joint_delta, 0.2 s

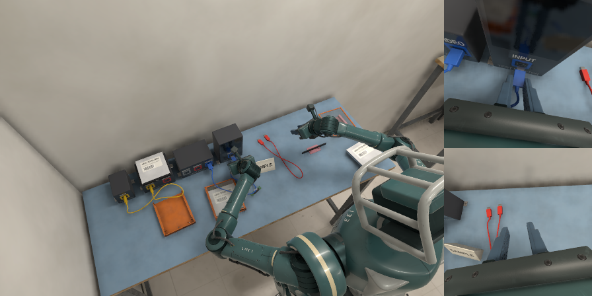R joints 60 31 -59 99 -141 79 43, 592 -108 134, 62 14 -78, 23 -97 0, 33. L joints 52 38 -64 96 -155 66 57, 606 191 45, 69 0 -72, 0 -100 0, 19. Torso joints 416. Base. Camera -18 480 1196, 52 -19 -83, -40 -92 -4

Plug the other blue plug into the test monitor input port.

R500500500499500499499500 L506492501482504494492481 B500500500
